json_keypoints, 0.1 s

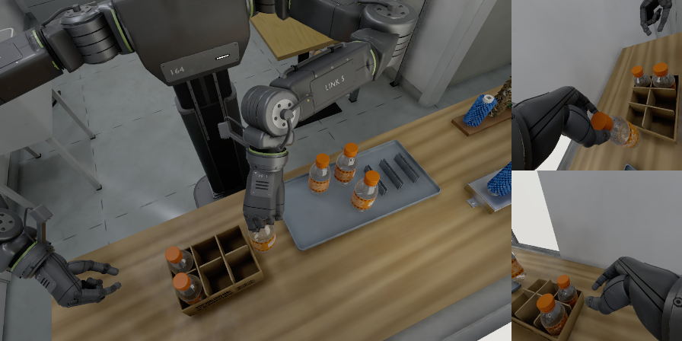R 534 -303 1078, -3 64 -77, 100 5 0, 6, tips 13 26 104, 13 52 105, 5 37 62, -8 34 56, -18 33 50. L 544 -14 1124, -1 1 -100, -85 53 1, 16, tips 13 -19 105, 12 -58 105, 5 -38 55, -9 -35 49, -18 -34 45. Base. Camera 766 -58 1610, -55 13 -83, 35 93 -9
{"right": {"points": [537.9, -379.9, 1170.2, 521.4, -303.6, 1078.1, 547.2, -302.3, 1078.2], "thumb": [12.7, 26.1, 104.3], "index": [12.9, 52.4, 105.5], "middle": [4.8, 36.6, 62.2], "ring": [-8.1, 33.8, 55.6], "little": [-17.6, 32.8, 50.1]}, "left": {"points": [545.5, -14.9, 1243.6, 529.1, -4.4, 1123.9, 559.6, -23.5, 1123.4], "thumb": [13.3, -19.4, 104.5], "index": [12.3, -58.4, 105.1], "middle": [5.1, -37.6, 55.2], "ring": [-8.7, -34.7, 49.1], "little": [-18.2, -34.3, 44.9]}, "base": [0.0, 0.0, 0.000]}

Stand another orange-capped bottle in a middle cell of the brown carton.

{"right": {"points": [538.0, -380.0, 1170.2, 521.3, -303.7, 1078.1, 547.5, -302.4, 1078.2], "thumb": [12.7, 25.6, 104.6], "index": [12.7, 52.3, 105.4], "middle": [4.7, 36.7, 62.3], "ring": [-8.1, 34.0, 55.0], "little": [-17.4, 32.8, 50.2]}, "left": {"points": [555.8, -83.5, 1242.8, 547.2, -76.5, 1122.9, 563.9, -89.0, 1122.8], "thumb": [12.8, -26.1, 103.3], "index": [13.8, -52.0, 104.4], "middle": [5.1, -37.7, 55.3], "ring": [-8.9, -34.9, 48.8], "little": [-17.8, -34.3, 44.9]}, "base": [0.0, -0.1, 0.000]}
